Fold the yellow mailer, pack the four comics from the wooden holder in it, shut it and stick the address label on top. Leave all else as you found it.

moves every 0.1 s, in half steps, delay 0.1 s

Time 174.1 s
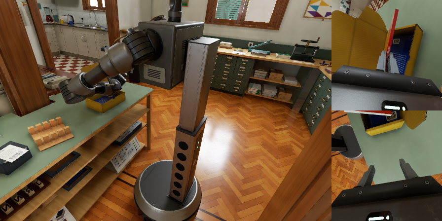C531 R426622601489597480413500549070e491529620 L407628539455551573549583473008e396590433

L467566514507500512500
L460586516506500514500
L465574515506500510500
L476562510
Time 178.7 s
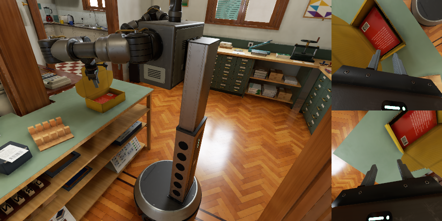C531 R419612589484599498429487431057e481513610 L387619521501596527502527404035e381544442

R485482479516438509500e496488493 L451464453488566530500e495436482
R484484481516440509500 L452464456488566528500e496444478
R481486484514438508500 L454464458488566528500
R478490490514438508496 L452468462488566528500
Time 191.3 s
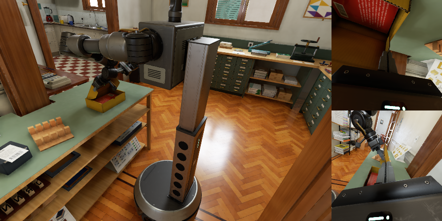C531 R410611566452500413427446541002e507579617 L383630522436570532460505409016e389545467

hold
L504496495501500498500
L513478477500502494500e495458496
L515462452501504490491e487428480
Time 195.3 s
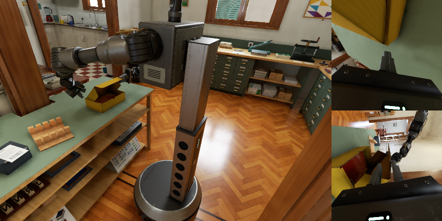C531 R418624561451500413513401492030e509582616 L354650532504583555446548431000e385559450

hold
R505500505
R517494530502504494500
R527486553501512488508
R522468554505524474500e564446547
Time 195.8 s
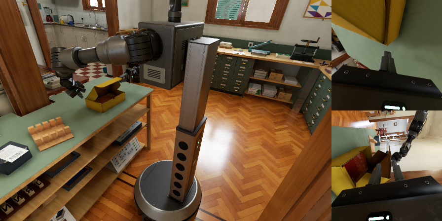C531 R420623566449503414510401491030e513579619 L354650532504583555446548431000e385559450

R513454537506534464514e570430548
R502442521508542455500
R500442515509546451520
R497446510509546451500
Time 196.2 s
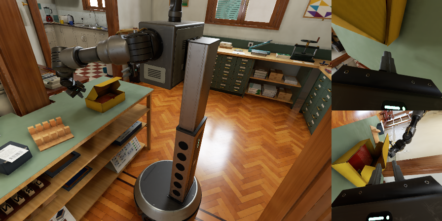C531 R422614571432522430481403488030e526566627 L354650532504583555446548431000e385559450

R495454505509546451525
R486472490509546451500
R476488475509546451505
R468504460509544451500
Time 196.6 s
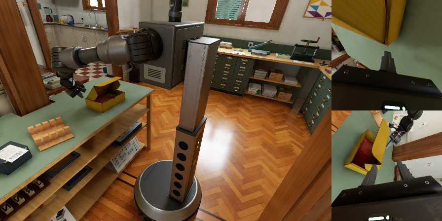C531 R420608570426548453448415494060e525556630 L354650532504583555446548431000e385559450

R465510453509546451505
R466512451512546449500e344438463
R468512450512546449505e323422441
R470510452512546449500e316410416
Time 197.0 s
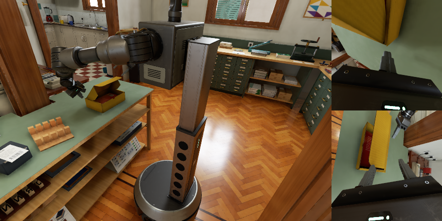C531 R414610561435573477424435508070e499547624 L354650532504583555446548431000e385559450

R472510451510548449505
R472508451510548449500
R475508449510548449505
R477508448510546449500e374426349
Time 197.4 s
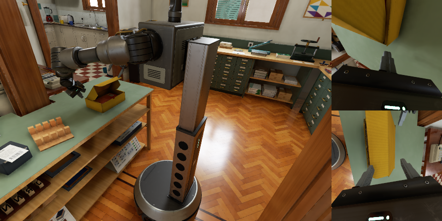C531 R408611552458591498413460529080e469533603 L354650532504583555446548431000e385559450

R480506451509544451500e397426349
R487502465508532465500e433440384
R494500478505518481500e465466430
hold
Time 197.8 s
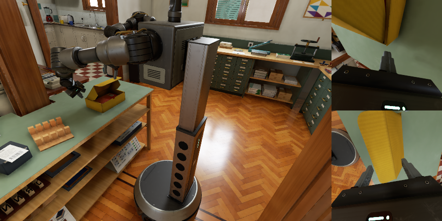C531 R405612545481598510414479547080e455522581 L354650532504583555446548431000e385559450

hold
hold
hold
hold
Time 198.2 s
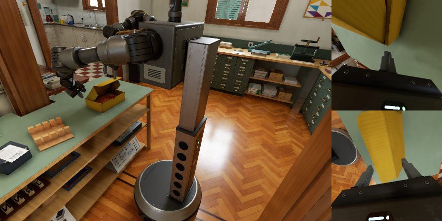C531 R405612545482598510414479547080e454522580 L354650532504583555446548431000e385559450

hold
hold
L502498499
hold
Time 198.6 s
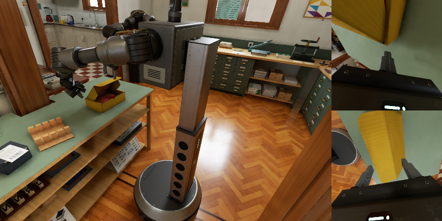C531 R405612545482598510414479547080e454522580 L354650532504583555446548431000e385559449

hold
hold
L518504534
R500502500498500499500 L537508570500498500500
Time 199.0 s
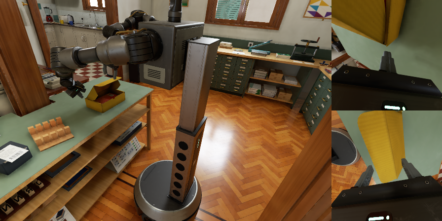C531 R405612545482598510414479547080e454522580 L354650533503583555446548431000e385559450

R497516503495500495500 L556512598
R495532509491500487500 L554512598
R492542508490500483500 L552510589
R490542506490500483500 L546512573
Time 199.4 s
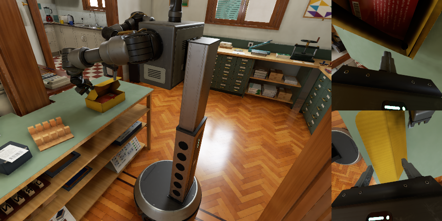C531 R404617546489599506413487548080e454526579 L364652551503584555446548431000e391563465

R494528500495500488500 L543512553
R501518498 L535512537502498501500
R512532493 L527508522
R524554488500500500497
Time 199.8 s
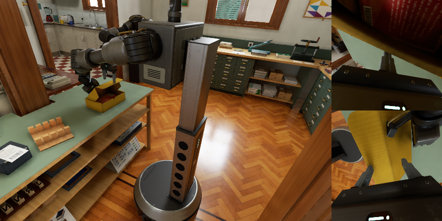C531 R404622545494600504413493548080e452530578 L371654559503583555447548431000e396565472

R524558490
R512542495499500502494
R500530500504500507500
R498526501508500515495
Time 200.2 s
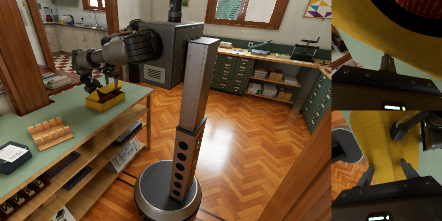C531 R407631544493600504413492548074e453536578 L371654559503583556447548431000e396565471

R495524503513498522500
R493522504513500527494e500508500
R490522506513500527500
R488520507512500524491
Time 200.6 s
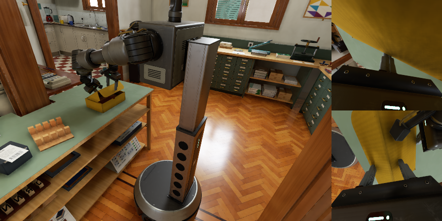C531 R406635545478597512415475547063e453538579 L372654559503583556447548431000e396565471

R488516507513500522500
R490514506513500522494
R493514504513500522500
R493514504513500520500
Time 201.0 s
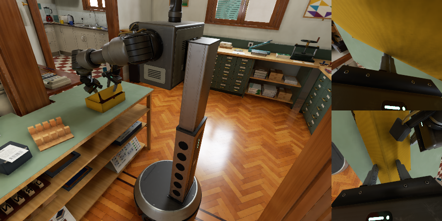C531 R405638545465592519420460544049e452540578 L372654559503583556447548431000e396565471

R493508504508500515500
R495504503
hold
hold
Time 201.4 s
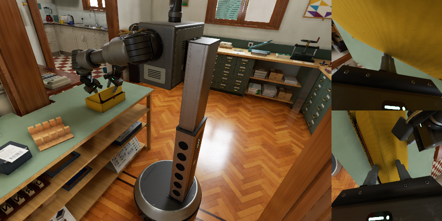C531 R404638546459589522422454543049e452542577 L372654559503583556447548431000e396565471

hold
hold
L499502502
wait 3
R495510503499500498500
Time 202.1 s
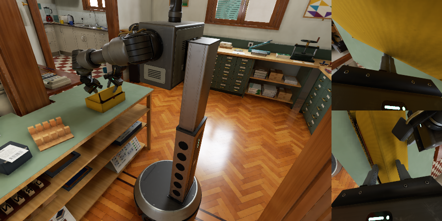C531 R404638546459589522422454542049e452542577 L372654559503583556447548431000e396565472

R495518503497500495504
R498526501499500498500
R499530502501500502505
R502532499506500510500
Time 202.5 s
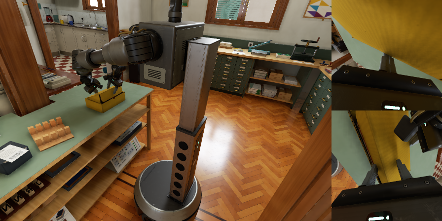C531 R404642546460589521421455543054e452545577 L372654559503583556447548431000e396565472

R504530499508500515500
R512524493505500505500
R522520489498500493500
R520516489489500478500e501498502
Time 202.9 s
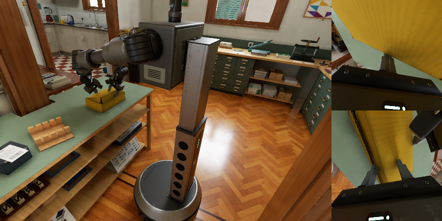C531 R406646545457587524423451541055e452549575 L371654559503583556447548431000e396565472

R517516490485500471500
R510516494483500470500
R507520496485500473500
R505520497489500480500 L500500500
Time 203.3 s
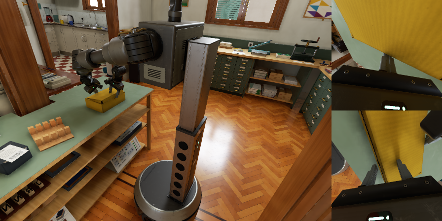C531 R408650543473595515416469545054e453549577 L372654559503583556447548431000e396565472

R502518499492500485500
R502516499
R500516500
hold
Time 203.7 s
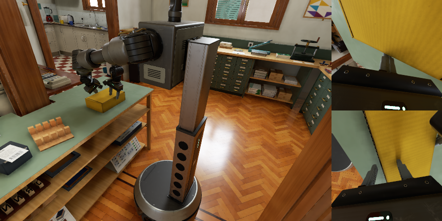C531 R409653543479597511415476546054e453551576 L372654559503583556447548431000e396565472

R500506500
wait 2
R499466504500496500500 L480464488
R495434511499490502490 L462432473502498501510
R483422524500478506500e510432538 L449414451506494500507
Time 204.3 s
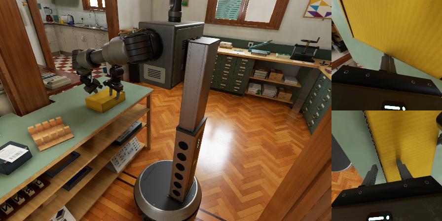C531 R409650544478597511414476545054e453547578 L370651558503583556447548430000e393561469

R478440535500466508479 L458428428511488499500e440450394
R470458548501454511500 L463442409516484500500
R466470555501446511489 L468454400521480500504
R465476561501444513500 L470462392523478500500
